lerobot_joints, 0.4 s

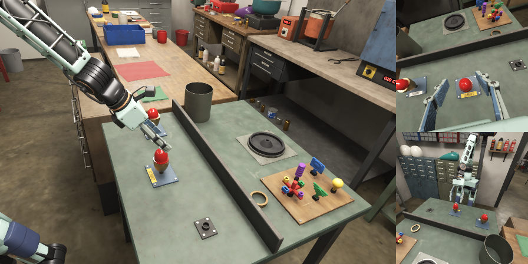R joints -39 21 -26 120 64 10 120, 575 155 157, 56 16 -82, 27 -96 -1, 78. Torso joints 408. Base. Camera 528 -473 635, 21 79 -58, 98 -20 8
{"j1.pos": -38.6, "j2.pos": 21.4, "j3.pos": -26.3, "j4.pos": 120.4, "j5.pos": 64.1, "j6.pos": 10.0, "j7.pos": 120.4, "grip.pos": 56, "t1.pos": 408.3, "forward.pos": 0.0, "left.pos": 0.0, "turn_left.pos": 0.0}

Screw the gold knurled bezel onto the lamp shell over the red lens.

{"j1.pos": -38.6, "j2.pos": 21.7, "j3.pos": -26.3, "j4.pos": 120.1, "j5.pos": 64.1, "j6.pos": 10.1, "j7.pos": 120.5, "grip.pos": 56, "t1.pos": 408.3, "forward.pos": 41.7, "left.pos": -5.3, "turn_left.pos": 0.9}
